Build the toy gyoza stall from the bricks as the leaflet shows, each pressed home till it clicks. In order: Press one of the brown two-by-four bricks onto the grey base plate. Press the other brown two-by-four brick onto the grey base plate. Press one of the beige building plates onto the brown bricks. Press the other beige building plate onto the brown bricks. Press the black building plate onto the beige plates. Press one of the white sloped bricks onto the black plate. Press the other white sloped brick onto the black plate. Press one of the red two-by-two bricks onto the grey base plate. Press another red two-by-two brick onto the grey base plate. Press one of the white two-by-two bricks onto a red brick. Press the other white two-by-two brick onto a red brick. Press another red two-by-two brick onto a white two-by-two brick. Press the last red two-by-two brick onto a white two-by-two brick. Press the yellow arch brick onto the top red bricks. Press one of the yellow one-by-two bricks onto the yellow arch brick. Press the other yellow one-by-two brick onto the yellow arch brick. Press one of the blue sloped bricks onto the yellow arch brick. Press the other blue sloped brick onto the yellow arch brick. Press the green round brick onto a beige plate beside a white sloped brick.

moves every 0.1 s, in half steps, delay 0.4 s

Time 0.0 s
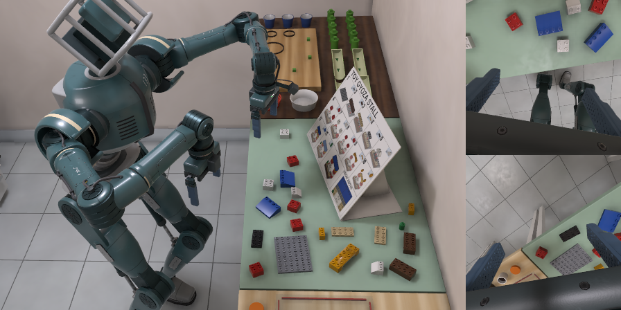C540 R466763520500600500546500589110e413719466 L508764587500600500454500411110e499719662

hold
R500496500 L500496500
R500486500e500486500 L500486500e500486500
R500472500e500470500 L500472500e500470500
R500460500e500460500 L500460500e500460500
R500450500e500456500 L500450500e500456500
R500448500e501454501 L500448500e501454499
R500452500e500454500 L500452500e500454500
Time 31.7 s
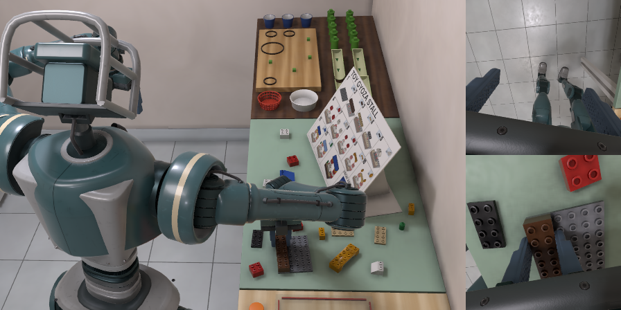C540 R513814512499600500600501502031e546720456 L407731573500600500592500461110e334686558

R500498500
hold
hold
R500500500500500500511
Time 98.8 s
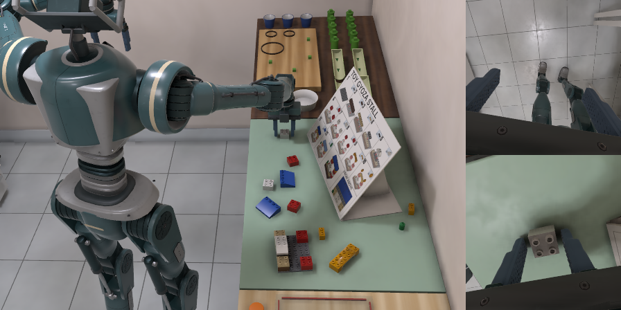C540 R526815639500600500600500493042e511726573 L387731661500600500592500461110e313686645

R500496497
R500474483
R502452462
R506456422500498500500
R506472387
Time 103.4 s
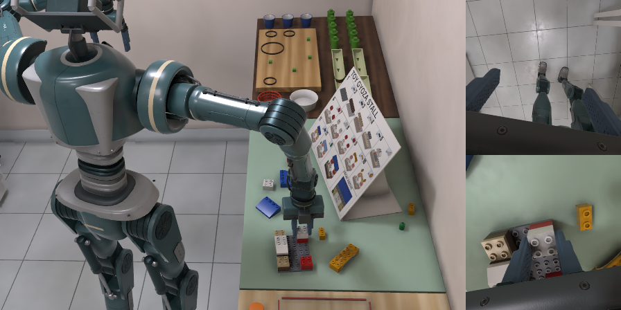C540 R529809518499600501600501502030e516686489 L387731661500600500592500461110e313686645

hold
hold
hold
R500500500500500500511
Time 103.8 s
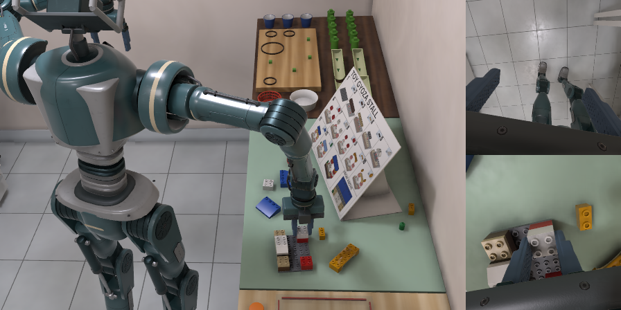C540 R529809518499600502600501502030e516685489 L387731661500600500592500461110e313686645

hold
R500502500
hold
R500494500
R500462500
R499428499e459458456
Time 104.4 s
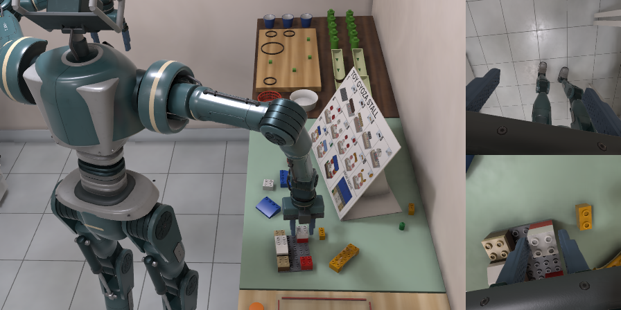C540 R529809518499600502600501502041e516685489 L387731661500600500592500461110e313686645

R497404500e445448450
R499398501e442446456
R497414500e450456468
R499436501
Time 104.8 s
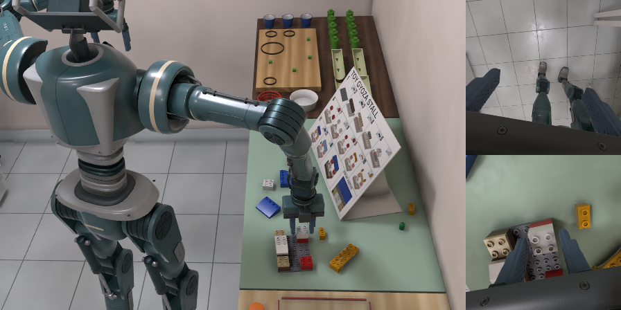C540 R529806518499600502600501502041e514683487 L387731661500600500592500461110e313686645

R501468501
R500490500
hold
hold
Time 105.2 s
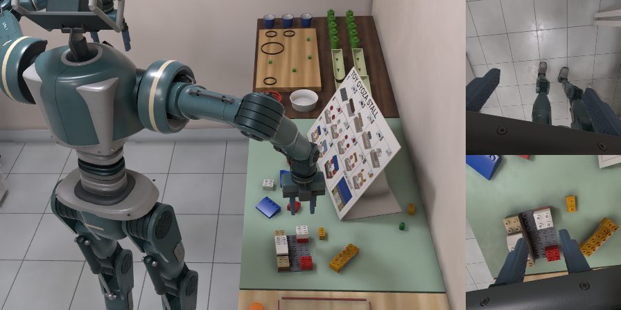C540 R529785518499600502600501502041e502672478 L387731661500600500592500461110e313686645

B499500500
B491497500
B478492500
B464487500
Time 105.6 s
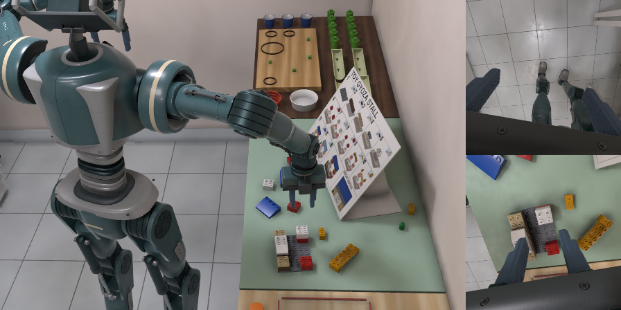C540 R529781518499600502600501502041e499670476 L387731661500600500592500461110e313686645

B454484499
B449482499
B452483500
B460486500
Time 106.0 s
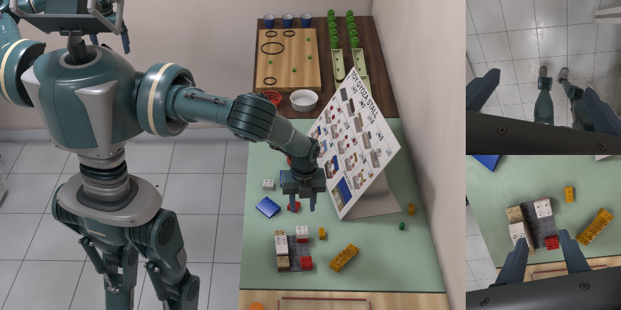C540 R529781512499600502600501502041e499670472 L386731655500600499592499461110e313686641

B472490500
B487495500
hold
hold
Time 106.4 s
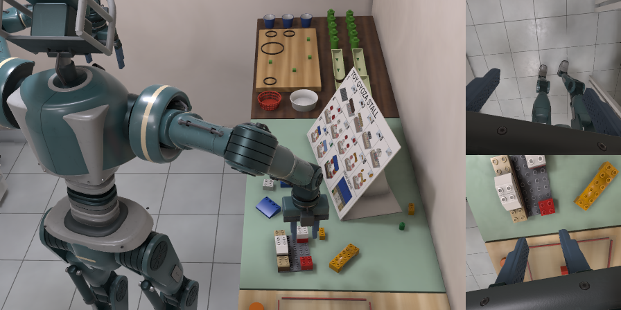C540 R528781488499600502600501502041e498670450 L385731631500600500592500461110e312686619

hold
hold
hold
hold
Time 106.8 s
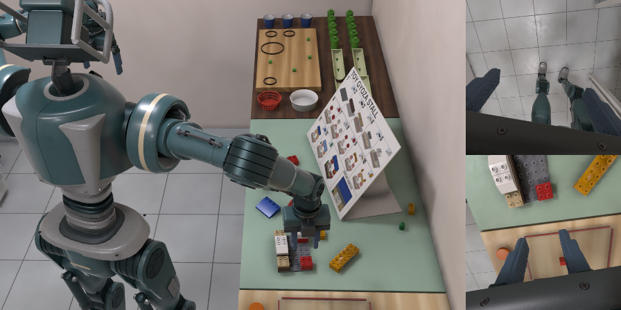C540 R527781483499600502600501502041e497670441 L385731626500600500592500461110e312686610

hold
R493508534500490500506
R485518569500480500500
R480524599499468499500
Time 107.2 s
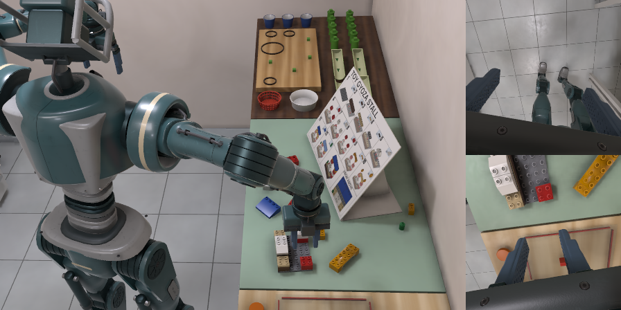C540 R527781483499600502600501502041e497670442 L385731626500600500592500461110e312686611

R476528617499456499500
R474530624500446500500
R474530624499442501500
R476530622499438499500
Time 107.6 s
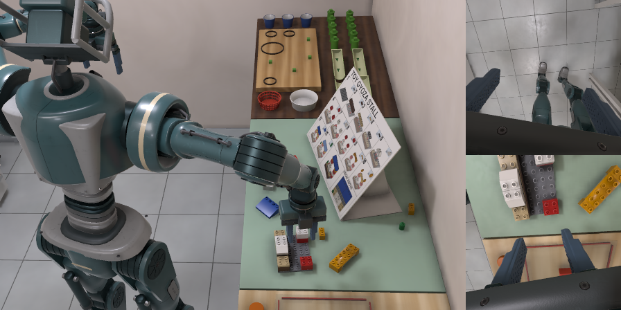C540 R525783493499600502599501513047e502672445 L385731626500600500592500461110e312686611

R474530621499436499500
R473528622500436500500
R474528624500436500500
R474530624500440500500e517572605
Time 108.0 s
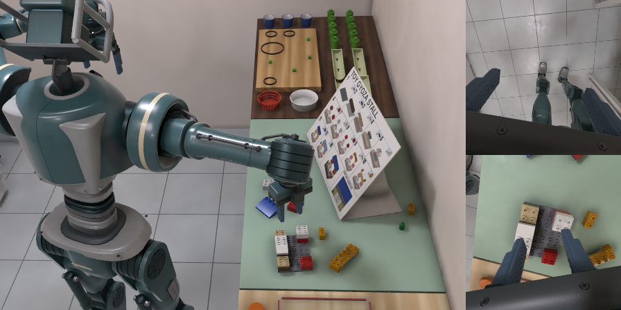C540 R520790520499600500585501552047e517686458 L385731626500600500592500461110e312686611

R473530620500446500500e507560609
R476526611501456499500
R478524596500466500500
R482516575500478500500
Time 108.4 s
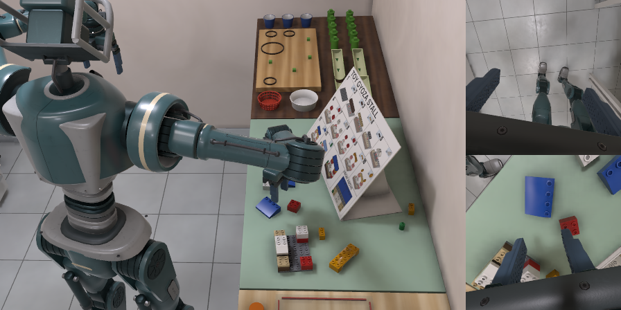C540 R514796547499600500551501586047e525704478 L385731626500600500592500461110e312686611

R487512551501488499500
R495506527
hold
hold
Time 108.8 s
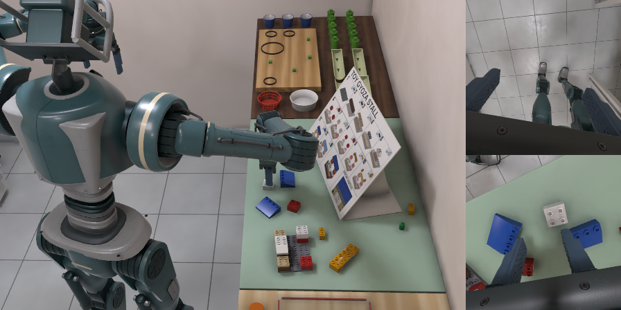C540 R509802570500600499521501598047e525716501 L385731626500600500592500461110e312686611

hold
R497524497501500501500
R494548494
R497552494
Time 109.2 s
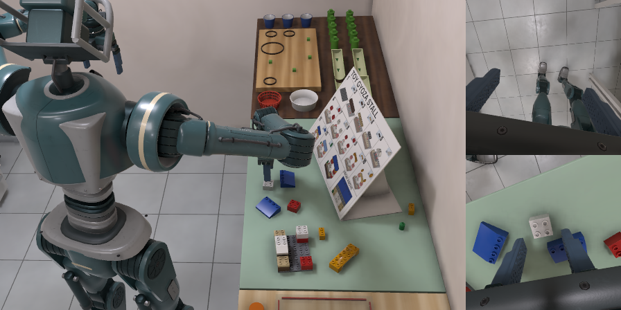C540 R509803575501600500518500598047e524719507 L385731626500600500592500461110e312686611

R500544497
R500530500
R500516500
R500506500
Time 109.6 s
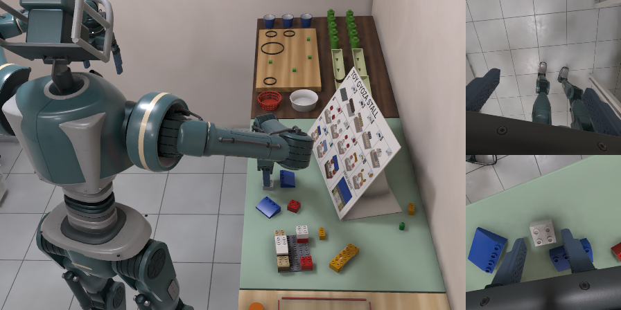C540 R508810574500600500518500598047e523721508 L385731626500600500592500461110e312686611

R500502500
hold
hold
hold
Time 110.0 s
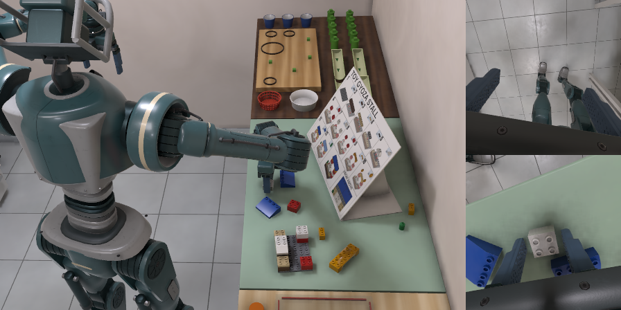C540 R508815574500600501518500598047e522724509 L385731626500600500592500461110e312686611

hold
R499500501
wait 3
R500500500500500500460
R500500500499500501460
R500500500499500501460
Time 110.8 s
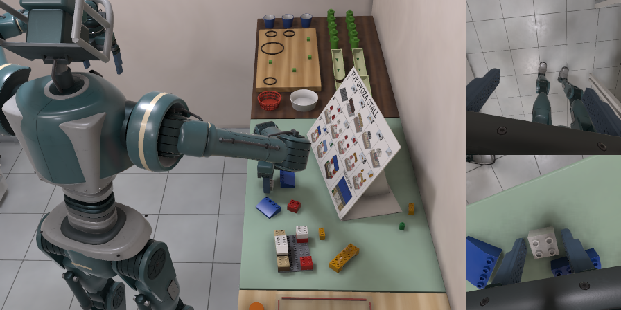C540 R508815574500600501518500598047e522724509 L385731626500600500592500461110e312686611

R499500501500500500464
hold
R500500500
R502482496500502500500
R503450489500506500500
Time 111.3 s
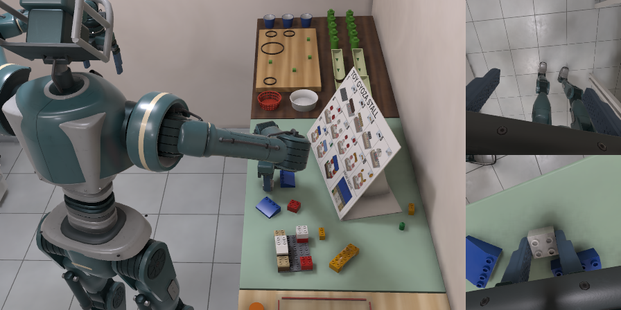C540 R508815574499600500518500598031e522724509 L385731626500600500592500461110e312686611

R511436462500518500500
R523442423500534500500
R533460392500548500500
R534478379500556500500
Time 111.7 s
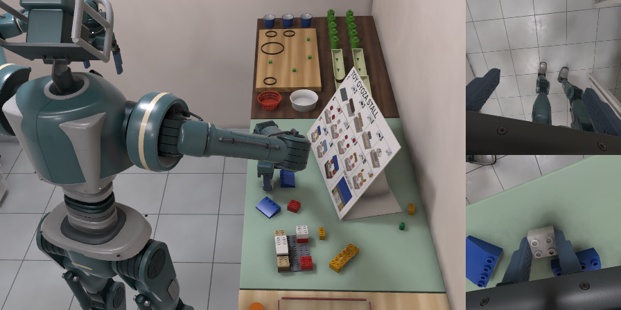C540 R508814574500600500519500598030e522724509 L385731627500600500592500461110e312686611

R534490379500562500500
R534494385500564500500
R533494386499564499500
R533494386499564499500
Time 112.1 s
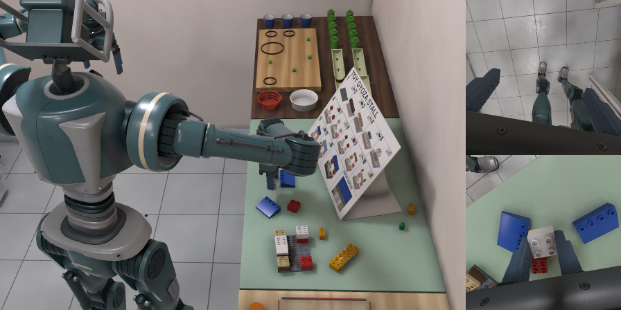C540 R512802559500600501542500591030e526713492 L385731626500600500592500461110e312686611

R533496383500564500500
R534496379500562500500e469440438
R534500385500554500500
R530508397500542500500
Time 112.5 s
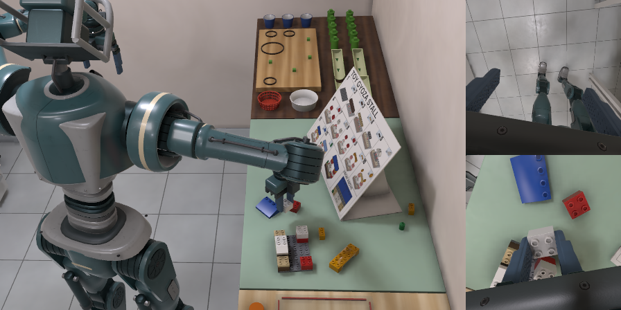C540 R519800533500600500579500561030e524700472 L385731626500600500592500461110e312686611

R522518419499530499500
R514526451499518499500
R508524476500510500500
R503514492
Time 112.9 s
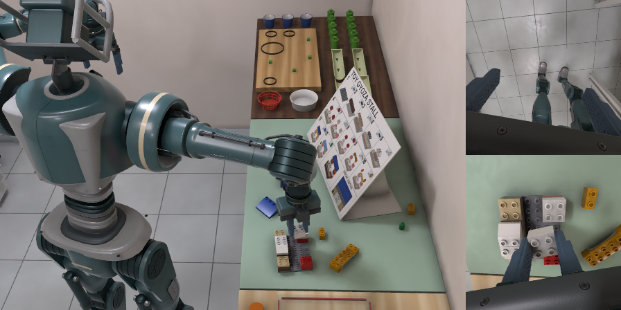C540 R526799507500600500598500519030e517686459 L385731626500600500592500461110e312686611

hold
hold
hold
R500508497501498501500
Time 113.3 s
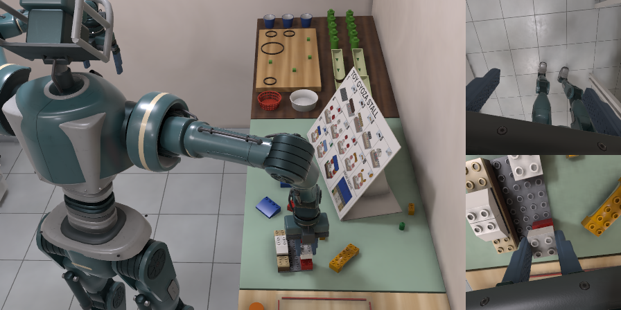C540 R530804495500600500600500502030e516684458 L385731626500600500592500461110e312686611

R502516496
R501516499501500501500
R500512500
R500508500
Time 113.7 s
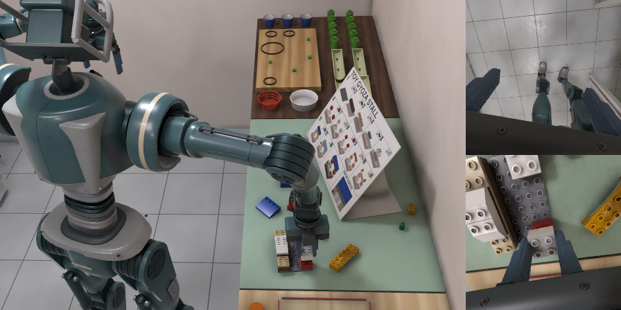C540 R530805495500600500600500502030e517685458 L385731626500600500592500461110e312686611

R500506500
hold
hold
R500506500
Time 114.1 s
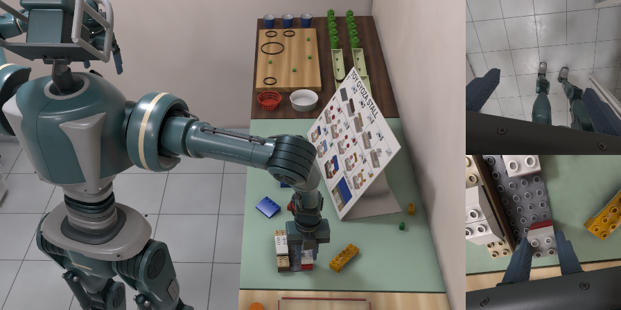C540 R530808494499600501600501503030e518686460 L385731626500600500592500461110e312686611

R500512500
R500520500
R499526501
R499524501
R500522500
